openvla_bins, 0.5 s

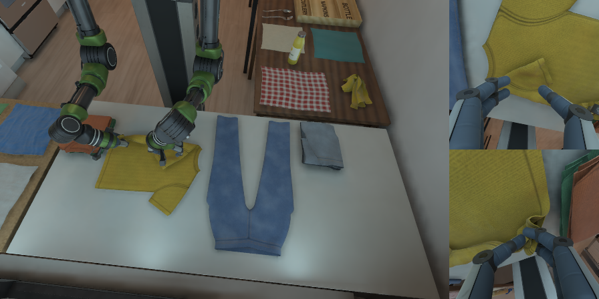R -429 -39 911, 2 -2 100, -91 -41 1, 0, tips 0 -5 142, 12 6 145, -12 8 145. L -210 9 826, -1 32 95, -100 7 -4, 45, tips 0 32 146, 12 -31 147, -12 -31 147. Base. Camera 838, 3 -48 -88

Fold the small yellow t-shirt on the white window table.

128 128 128 128 128 128 36 128 112 134 128 142 132 128 142 133 128 128 128 128 128 128 92 128 128 128 128 128 128 128 128 128 128 128 128
